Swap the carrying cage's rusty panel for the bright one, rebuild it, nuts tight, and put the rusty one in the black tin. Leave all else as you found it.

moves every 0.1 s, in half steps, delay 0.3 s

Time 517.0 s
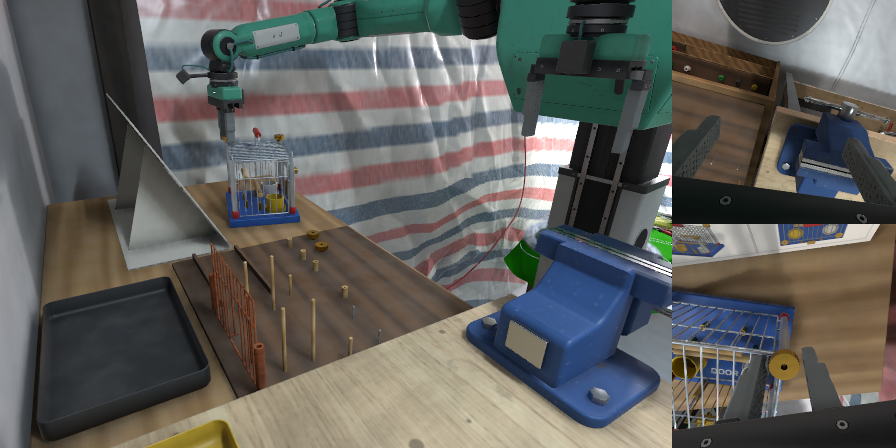C523 R432554516500600500435500576032e507482569 L578526390500600500559500420110e614482305

R503496501500380500500
R503496501500382500500
R502496499500382500500
R504498499500380500500e495496498
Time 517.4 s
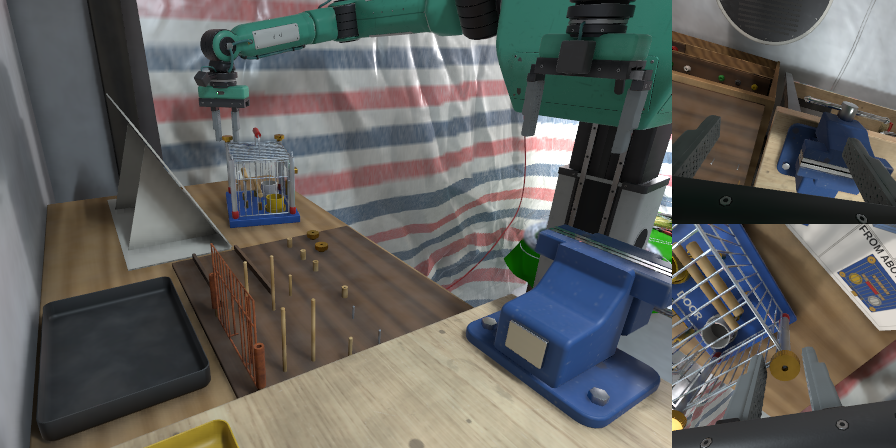C523 R432554516500600501400500497032e507482569 L578526390500600500559500420110e614482305

R504498499500382500500
R502496499500382500500
R504498501499382498500
R503498501499380498500
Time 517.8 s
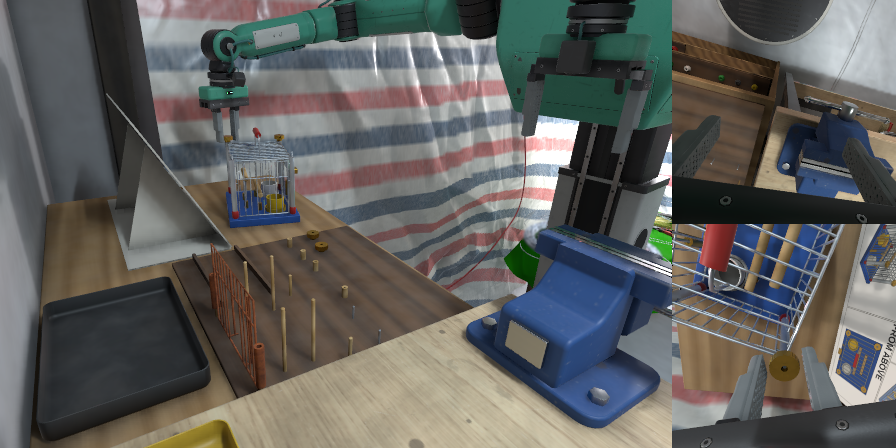C523 R432554516500600501440500420032e507482569 L578526390500600500559500420110e614482305

R502496499500390500500
R504496499500432500500
hold
hold
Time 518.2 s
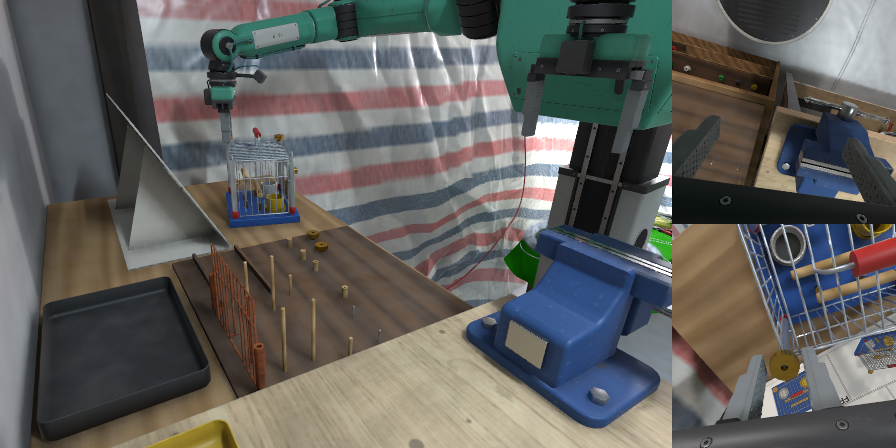C523 R432554516500600500524500403032e507482569 L578526390500600500559500420110e614482305

R502498499501500502500
hold
hold
R504498501500550500483
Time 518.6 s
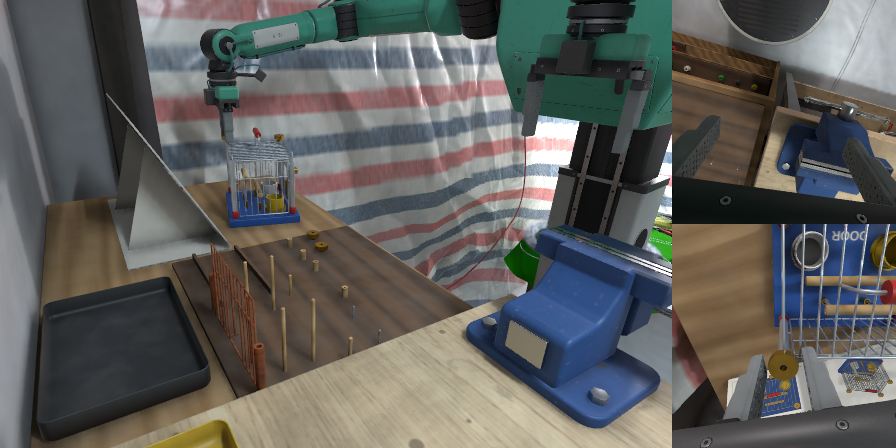C523 R432554516500600500543500410032e507482569 L578526390500600500559500420110e614482305

R504498501500600500500
R502496499500618500500
R502496499500618500500
R502496499500620500500
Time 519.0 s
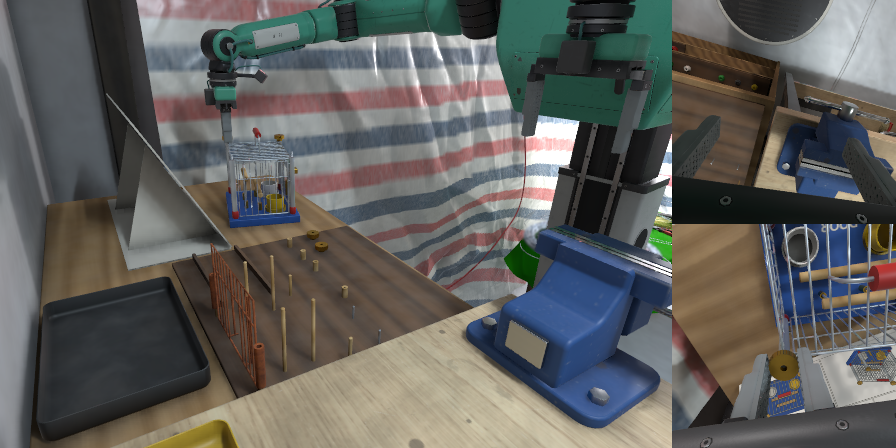C523 R432554516500600501519501402024e507482569 L578526390500600500559500420110e614482305

R502496499500620500500
R503496501501616502500
R503496501501618502500
R504496501500618500500
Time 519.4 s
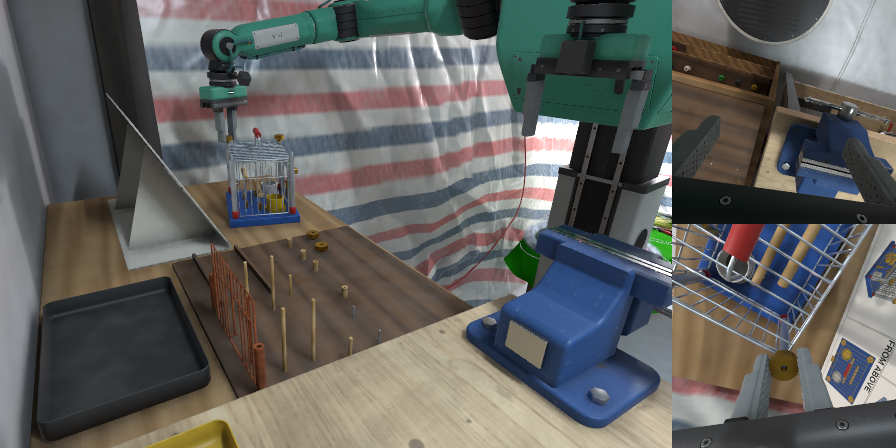C523 R432554516500600500435500424024e507482569 L578526390500600500559500420110e614482305

R504496501500618500500e495496498
R504496501500618500500
R504496501500618500500
R504496501502618499500
